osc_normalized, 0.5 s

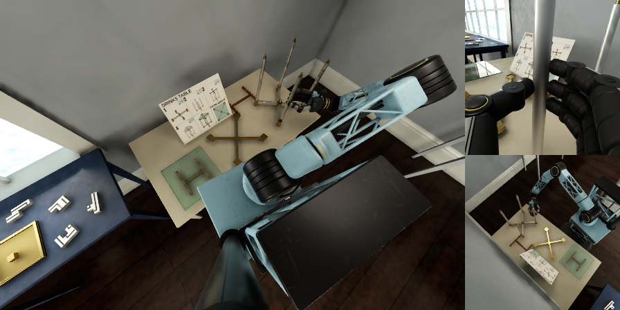R 406 -450 912, 58 82 0, 82 -58 0, 15, tips 0 -23 174, 30 16 178, 0 16 177, -30 16 177. Base. Camera -8 174 1615, 36 -20 -91, -48 -88 0

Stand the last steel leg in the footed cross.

[0.009, 0.007, -0.153, 0.000, 0.000, 0.000, 0.99, 0.000, 0.000, 0.000, 0.000, -0.007, -0.005, 0.000, 0.000, 0.000, 0.000, 0.000, 0.000, 0.000, 0.000, 0.000]
